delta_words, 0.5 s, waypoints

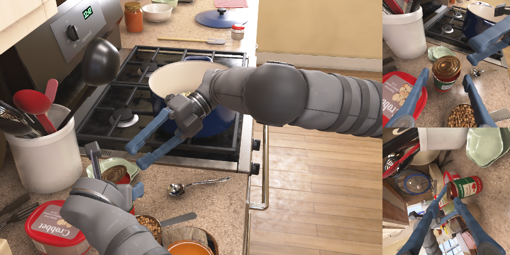R -118 546 685, -74 39 -55, 31 92 23, 42. L -171 608 636, -5 62 79, 100 0 7, 93. Camera 708, 0 57 82, 100 0 0

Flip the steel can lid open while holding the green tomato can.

R left 9 down 7 near 6 tipaway 0 L left 3 down 33 away 26 tipaway 0
